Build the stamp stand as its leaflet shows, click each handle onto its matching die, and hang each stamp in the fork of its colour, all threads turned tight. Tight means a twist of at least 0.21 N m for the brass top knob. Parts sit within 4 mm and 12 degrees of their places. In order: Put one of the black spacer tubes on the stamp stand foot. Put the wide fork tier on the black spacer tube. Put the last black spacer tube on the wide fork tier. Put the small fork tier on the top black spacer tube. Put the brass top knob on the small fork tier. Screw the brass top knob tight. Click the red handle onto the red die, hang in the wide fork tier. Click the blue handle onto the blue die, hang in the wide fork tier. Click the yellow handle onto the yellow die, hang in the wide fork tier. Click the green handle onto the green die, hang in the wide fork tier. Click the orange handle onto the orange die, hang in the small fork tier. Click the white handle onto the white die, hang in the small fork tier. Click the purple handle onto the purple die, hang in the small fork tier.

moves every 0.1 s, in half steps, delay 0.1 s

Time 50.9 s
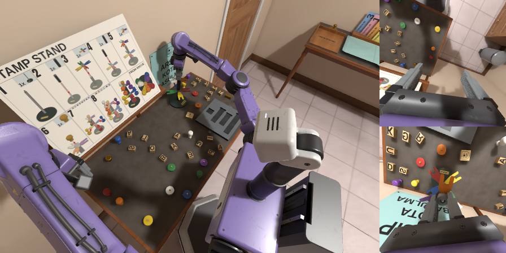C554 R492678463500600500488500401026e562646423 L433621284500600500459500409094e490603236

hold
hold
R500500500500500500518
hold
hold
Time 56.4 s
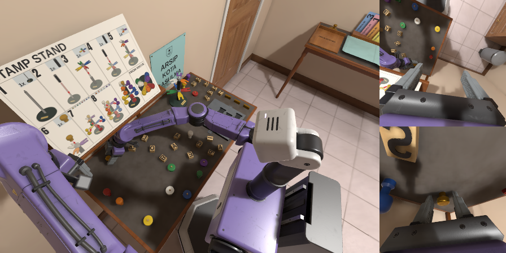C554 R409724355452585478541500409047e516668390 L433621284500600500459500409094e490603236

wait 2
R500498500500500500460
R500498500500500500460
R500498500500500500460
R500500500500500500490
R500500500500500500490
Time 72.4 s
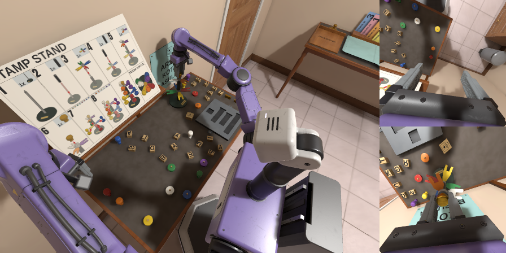C554 R492673463500600500428500431029e561639420 L433621284500600500459500409094e490603236

R498500501498580501500
R500500500499610503500e504488498
R498500501499632503500
R500500500499638503500
R500500500499616503500
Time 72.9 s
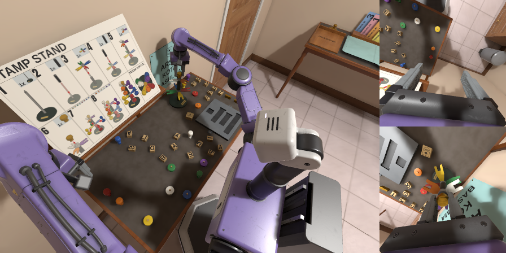C554 R492673463500600500400500490029e561637419 L433621284500600500459500409094e490603236

R500500500499588503500
R500500500501564502500e504496500
R500500500501554502500
R500500500501550502500
R500500500501554502500
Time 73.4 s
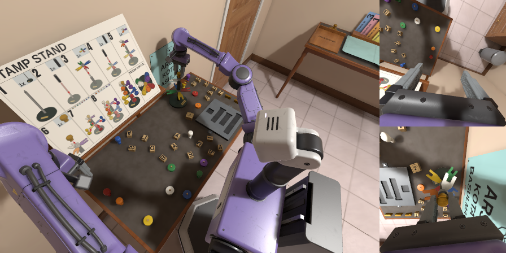C554 R492673463500600500411500547029e561634418 L433621284500600500459500409094e490603236

R500500500501578502500
R500500500501600502500
R500500500501586502500
R500500500501554502500e502496499
hold
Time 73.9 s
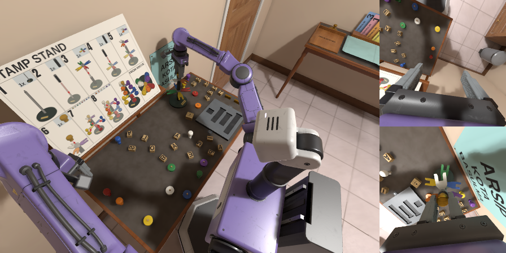C554 R492673463500600500448500585029e561631417 L433621284500600500459500409094e490603236

hold
hold
hold
R500500500501498502510
hold
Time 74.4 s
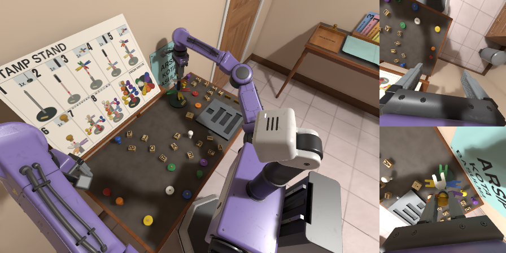C554 R492673463500600499453500588029e561631417 L433621284500600500459500409094e490603236

hold
hold
R500500500500476500500
R500500500500434500500
R500500500502394499500
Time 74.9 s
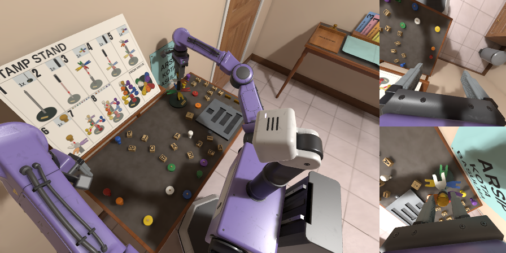C554 R492673463499600500447500585039e561632417 L433621284500600500459500409094e490603236

R500500500502368499500e501520511
R500500500502358499500
R500500500500356500500
R500500500500356500500e499526512
R502500499500356500500
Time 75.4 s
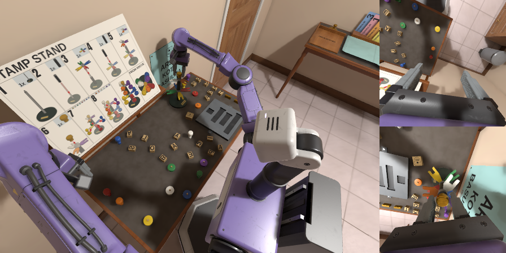C554 R492673463500600500401500511039e561635419 L433621284500600500459500409094e490603236

R502500499500356500500
R500500500500356500500
R500500500502356499500
R500500500500356500500e495522507
R500500500502356499500
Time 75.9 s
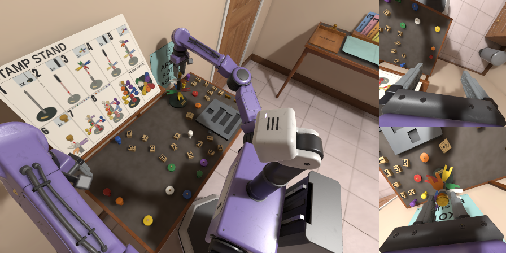C554 R492673463500600500438500422039e561639420 L433621284500600500459500409094e490603236

R501500502500356500500
R501500502502356499500
R500500500500356500500e492520506
R500500500502356499500
R500500500500356500500
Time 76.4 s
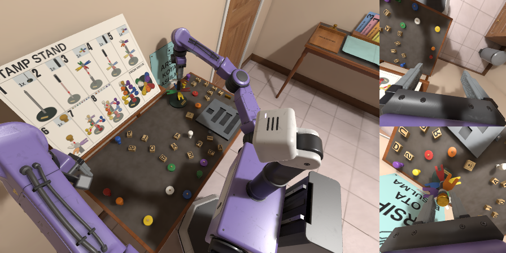C554 R492673463500600500533500406039e561643421 L433621284500600500459500409094e490603236

R500500500502356499500e498522505
R502500499500356500500
R500500500500380500500
R500500500500424500500
hold
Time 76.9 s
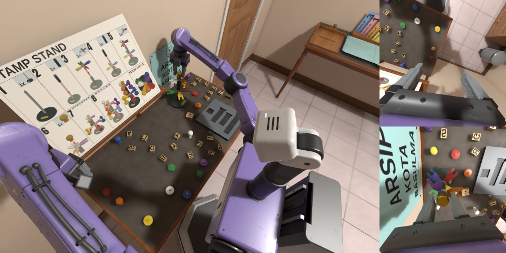C554 R492673463500600500596500472039e560647422 L433621284500600500459500409094e490603236

hold
hold
hold
R500500500500500500462
hold
hold
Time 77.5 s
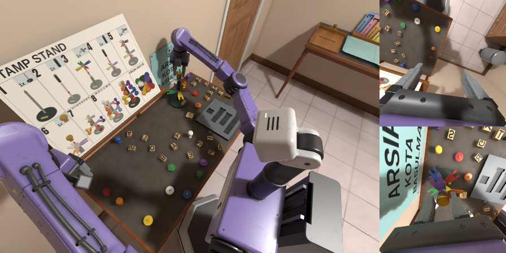C554 R492673463500600500598500481030e560647423 L433621284500600500459500409094e490603236

hold
R500498500500506500500
R500500500500544500500
R500500500500586500500e499492498
R500500500500622500500
R500500500500636500500
